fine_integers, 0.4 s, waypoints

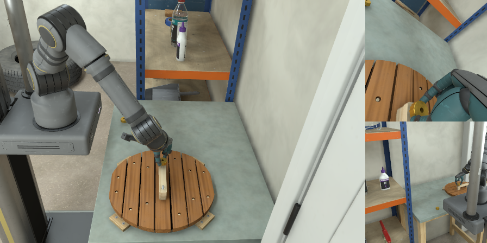R 410 -140 84, 0 0 -100, 55 83 0, 12, tips 12 21 104, 14 53 105, 5 38 53. Base. Camera 379 -878 759, 9 81 -58, 100 -6 7
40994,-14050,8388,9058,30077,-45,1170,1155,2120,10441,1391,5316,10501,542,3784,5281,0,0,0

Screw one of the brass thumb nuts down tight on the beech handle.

41063,-14034,8424,20576,23707,-35,0,1601,4029,9839,1566,3812,9981,541,3787,5273,17,26,1
